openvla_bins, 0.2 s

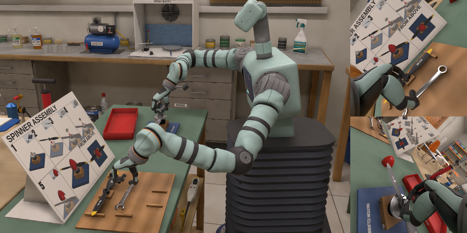R -67 -16 1676, 2 93 37, -91 17 -37, 3, tips 15 27 90, 16 49 92, 5 36 59. L -160 216 1196, 1 93 37, 98 7 -18, 14, tips 14 -20 91, 14 -58 91, 5 -37 62. Base. Camera 683, -1 -93 -36

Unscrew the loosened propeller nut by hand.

128 128 127 127 53 98 2 128 129 128 128 127 128 128 128 127 128 128 128 128 128 128 47 128 128 128 128 128 128 128 128 128 128 128 128
